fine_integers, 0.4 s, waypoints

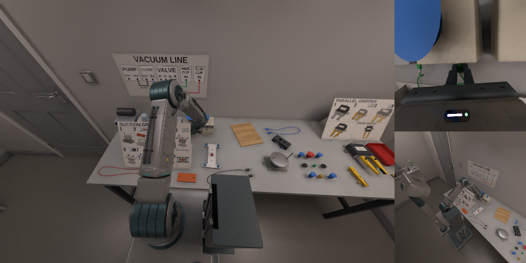R 9 -571 47, 33 -27 -90, -94 0 -35, 14. Base. Head -87 48. Camera -72 72 788, 3 -66 -75, -100 -5 0
851,-57051,4700,-20779,21824,-6769,1365,0,0,0,-15189,8446

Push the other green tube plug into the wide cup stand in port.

897,-58210,4702,-20800,21849,-6913,0,18,-1,-1,-15177,8443
